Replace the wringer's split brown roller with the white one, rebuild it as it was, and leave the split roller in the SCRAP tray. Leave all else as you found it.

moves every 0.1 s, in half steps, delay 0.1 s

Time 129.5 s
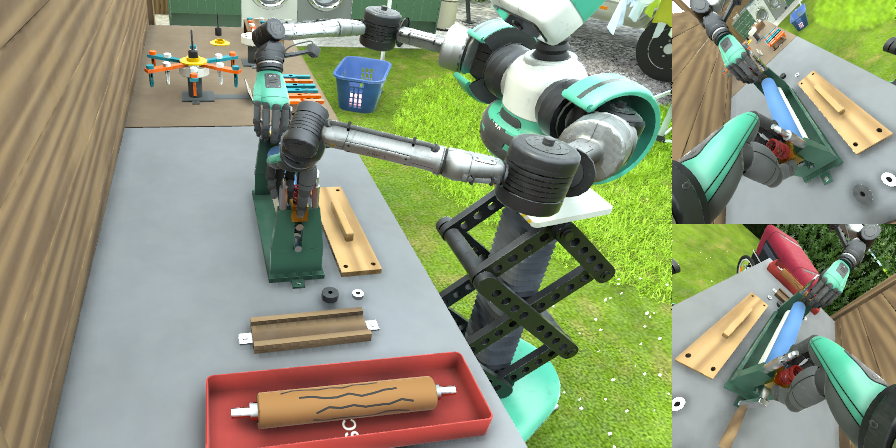C534 R479628527498600499522499402025t515527624i521567625m504567625r488561621l472563609e538581601 L495627455500600501520501402025t516472624i521432625m504431625r487436622l473434609e578583413

Rt500499500i500501500m500501500r500501500l500501500 Lt500501500i500499500m500499500r500499500l500499500
R500498500t500499500i500502500m500502500r500502500l500502500 Lt500501500i500498500m500498500r500498500l500498500
Rt500498500i500502500m500502500r500503500l500503500 Lt500501500i500498500m500497500r500497500l500497500
Rt500497500i500502500m500503500r500503500l500504500 Lt500502500i500497500m500497500r500496500l500496500
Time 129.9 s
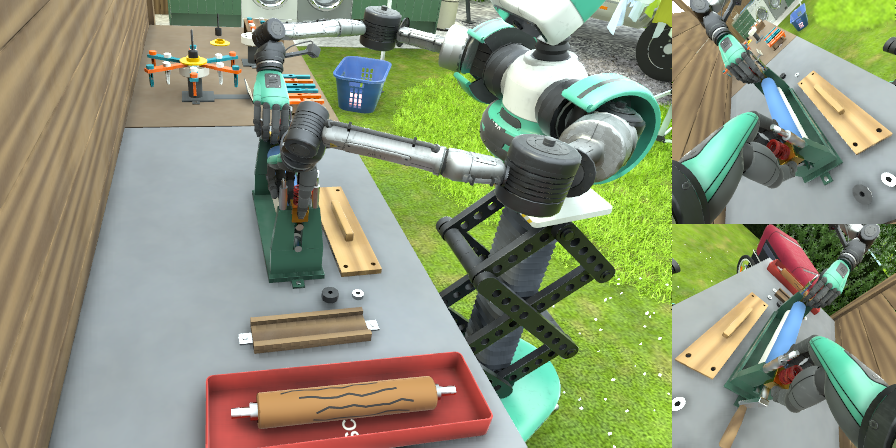C534 R479628527498600499522499402029t515525624i521569626m504569626r488562621l472564609e538582602 L495628455500600501520501402029t516474624i521430625m504430625r487435622l473432609e578583413

Rt500491500i500508500m500508500r500512500l500511500 Lt500511500i500492500m500492500r500488500l500488500
Rt500491500i500508500m500508500r500512501l500513500 Lt499510500m500494500r500488500l500489500
Rr500513500l500512500 Ll500491500
Rr500507500
